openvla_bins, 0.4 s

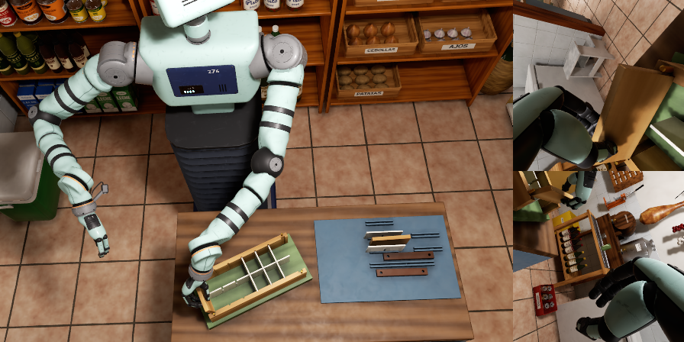R -445 219 1352, -11 77 63, 58 57 -59, 24, tips 13 21 105, 18 57 105, 3 57 105. L -152 367 1346, 40 71 58, 88 -48 -3, 8, tips 13 -27 104, 18 -47 105, 4 -48 105. Base. Camera 1487, -4 -45 -89

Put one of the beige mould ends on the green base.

128 128 128 128 128 128 76 128 128 128 128 128 128 128 128 128 134 128 131 119 105 140 0 128 128 128 128 128 128 128 128 128 128 128 128
